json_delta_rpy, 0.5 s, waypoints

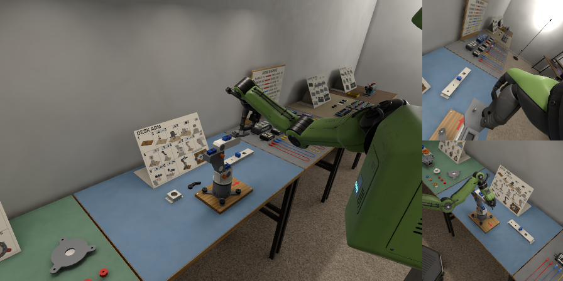R 482 -617 350, 8 2 -100, -40 -91 -5, 48, tips 15 4 125, 15 89 126, 6 45 63, -10 43 56. Base. Camera 254 455 826, 31 -83 -46, -92 -38 6

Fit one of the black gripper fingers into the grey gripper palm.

{"arm": {"position": {"x": 0.4, "y": 0.9, "z": -8.1}, "rotation": {"roll": -0.1, "pitch": 0.1, "yaw": -0.1}, "grip": 0.34, "thumb": {"thumb_x": 0.5, "thumb_y": 17.0, "thumb_z": -0.1}, "index": {"index_x": 0.9, "index_y": -17.3, "index_z": -0.6}, "middle": {"middle_x": 0.0, "middle_y": 0.0, "middle_z": -0.1}, "ring": {"ring_x": 0.0, "ring_y": 0.1, "ring_z": 0.0}}, "base": {"forward": 0.1, "left": 0.0, "turn_left": 0.0}}
